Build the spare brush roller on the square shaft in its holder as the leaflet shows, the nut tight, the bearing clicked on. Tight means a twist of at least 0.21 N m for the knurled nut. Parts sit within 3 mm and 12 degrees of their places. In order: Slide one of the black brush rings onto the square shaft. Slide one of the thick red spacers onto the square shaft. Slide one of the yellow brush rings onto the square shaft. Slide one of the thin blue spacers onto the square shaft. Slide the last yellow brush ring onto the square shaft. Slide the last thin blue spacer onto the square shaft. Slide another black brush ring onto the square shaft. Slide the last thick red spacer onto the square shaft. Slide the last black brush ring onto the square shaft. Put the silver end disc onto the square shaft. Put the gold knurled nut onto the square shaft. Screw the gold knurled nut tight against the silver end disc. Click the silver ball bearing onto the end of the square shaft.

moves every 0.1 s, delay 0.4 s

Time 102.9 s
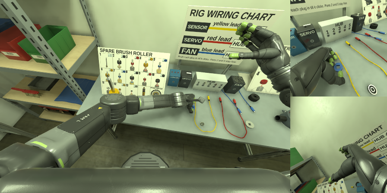C554 R572543336411500545542461582096t515488623i521606624m504606625r487607622l472604602e591485274 L574651338549585480463500407028t516483607i516423608m506457574r490460566l479461560e468590301 E500554

L499499499
Lt501494500i501506500
Lt501489500i501511500
Lt501489500i501512500
Lt501492500i501512500
Lt499503500i500501499
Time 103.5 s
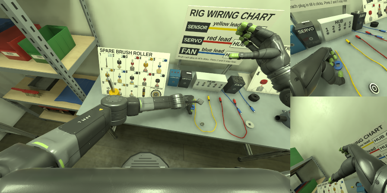C554 R572543336411500545542461582096t515488623i521606624m504606625r487607622l472604602e591485274 L574653338549585480463500407027t516482607i516424608m506457574r490460566l479461560e468591300 E500554

Lt500502498i501503497m500500498r500500498l500500498
Lt499498497i501504496m500500497r500500497
Lt500496498m500500497l501500497
Lt501494499i501506499m500500497r500500497l501499497
Lm500500497r500500497
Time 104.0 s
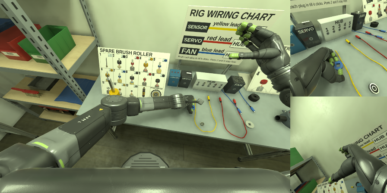C554 R572543336411500545542461582096t515488623i521606624m504606625r487607622l472604602e591485274 L574653338549585480463500407018t517478607i517432608m506457574r490460566l479461560e468591300 E500554

L499496499m500500497r500500497l501500498
L499492499t500495498i501507498m500500497r500500497l500500498
L499487499m500500497l500500498
L499484499m500500497r500499497l500500498
L499480499
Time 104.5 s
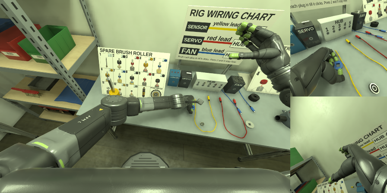C554 R572543336411500545542461582096t515488623i521606624m504606625r487607622l472604602e591485274 L574652338549585480463500407017t518476607i517433608m506457569r490460561l479460555e468591300 E500554

L499476499i501508497m500500497l500499498
L499474499m500499498r499499498
L499477499
L500483499
L499491499t499496498m500499499r500498499l500499499
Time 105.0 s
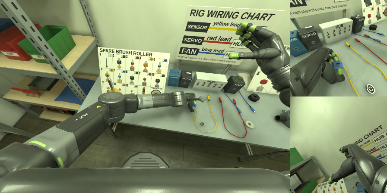C554 R572543336411500545542461582096t515488623i521606624m504606625r487607622l472604602e591485274 L574644337550585480463500407016t518476607i517432608m506456565r491459558l479460553e466588303 E500554

hold
L499499499
hold
L495494499
L486485500
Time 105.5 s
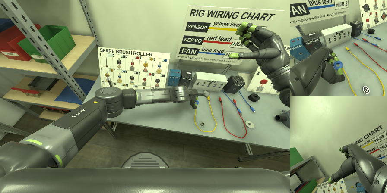C554 R572543336411500545542461582096t515488623i521606624m504606625r487607622l472604602e591485274 L574638337549585480463500407017t517476607i517432608m506455563r490457556l478458551e464585305 E500554

L474477501500499500500
L464472501500498500500
L457470500500498500500
L455469501500498500500
L454469501
L453470501500499501500
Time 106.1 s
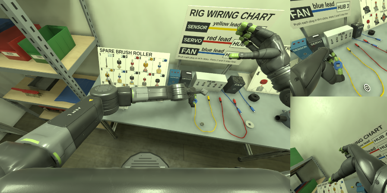C554 R572543336411500545542461582096t515488623i521606624m504606625r487607622l472604602e590485274 L567632338550585481464500407017t517476607i517432608m506455563r490457556l478458551e454582309 E500554

L453470501500498501500
L453470500500498500500
L453470500500498500500
L452471500500498500500
L452471500499497500500
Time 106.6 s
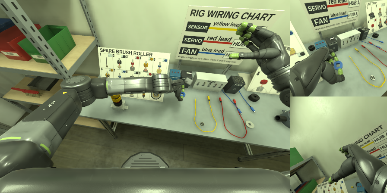C554 R573543336411500545542461582096t515488623i521606624m504606625r487607622l472604602e591485274 L545616339550585483467501406017t517476607i517432608m506455563r490457556l478458551e431575312 E500554

L452471500499495500500
L453472499500493501500
L452473499500490501500
L451473499500488500500
L450474499499488500500
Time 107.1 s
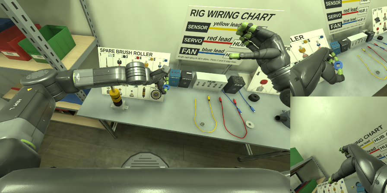C554 R573543336411500545542461582096t515488623i521606624m504606625r487607622l472604602e591485274 L521602339551585486472501404017t517476607i517432608m506455563r490457556l478458551e409566308 E500554

L449477499499489500500
L449478500500491500500
L448481500500492500500
L447483500500494500500
L448486500499495500500
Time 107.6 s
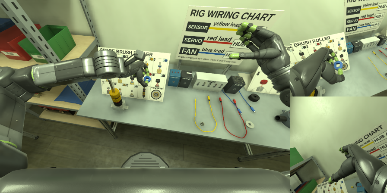C554 R573543336411500545542461582096t515488623i521606624m504606625r487607622l472604602e592485274 L497589339552585496491501400017t517476607i517432608m506455563r490457556l478458551e390558298 E500554

L451489500499496500500
L458492500500497500500
L467498500500498500500
L479501500
L490501500
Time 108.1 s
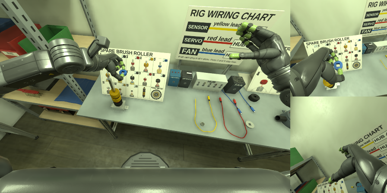C554 R573543336411500545542460582096t515488623i521606624m504606625r487607622l472604602e592485274 L471580340553585502503500400017t517476607i517432608m506455563r490457556l478458551e374553279 E500554

hold
hold
hold
hold
hold
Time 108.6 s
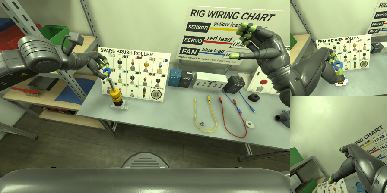C554 R573543336411500545542460582096t515488623i521606624m504606625r487607622l472604602e592485274 L458580340553585503505500400017t517476607i517432608m506455563r490457556l478458551e369552270 E500554

L501500499
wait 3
L500506500
L500512500
L500517499
L500518499
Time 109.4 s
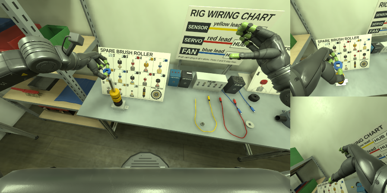C554 R573543336411500545542460582096t515488623i521606624m504606625r487607622l472604602e592485274 L459580340553585503505500400017t517476607i517432608m506455563r490457556l478458551e369552271 E500554

L500518499
L500516500
L500516499
L500519500
L500529499
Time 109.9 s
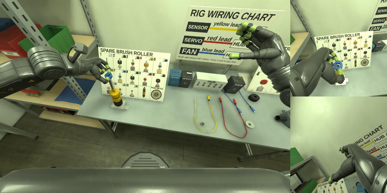C554 R573543336411500545542460582096t515488623i521606624m504606625r487607622l472604602e592485274 L459588340553585503505500400017t517476607i517432608m506455563r490457556l478458551e369555270 E500554

L500537500e501510499
L500539499
L500534500
L500525499
L500515499
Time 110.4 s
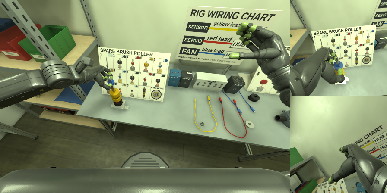C554 R573543336411500545542460582096t515488623i521606624m504606625r487607622l472604602e592485274 L459601340553585503505500400017t517476607i517432608m506455563r490457556l478458551e369559269 E500554

L500506499
hold
hold
L499499500t499498499i501504498
Lt501500500i500501500
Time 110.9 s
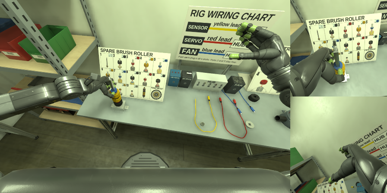C554 R573543336411500545542460582096t515488623i521606624m504606625r487607622l472604602e592485274 L459613340553585503505500400017t517476607i517432608m506455563r490457556l478458551e370564269 E500554

L498499500t500501500i500499500
L497498499t500502500i500498500
L488496499t499503500i500498500
L479493499t499503500i499497500
L472487498t498507500i499492499m500501504r500501504l500501503
L470480498t499505500m500502507
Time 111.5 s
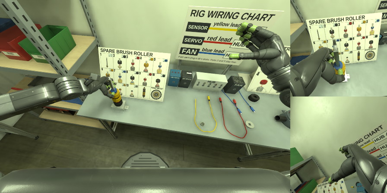C554 R573543336411500545542460582096t515488623i521606624m504606625r487607622l472604602e592485274 L458613340553585503505500400019t518477607i517431609m506455563r490457556l478458551e369563268 E500554

L475468502500499501500m500501508r500502507l501502506
L484458507500498503500m500501507l500501504
L494449512499496505500m500500505r500500503l500500503
L502446515498494506500r500500502l500500502
L511447515498492507500r500500502e511486533
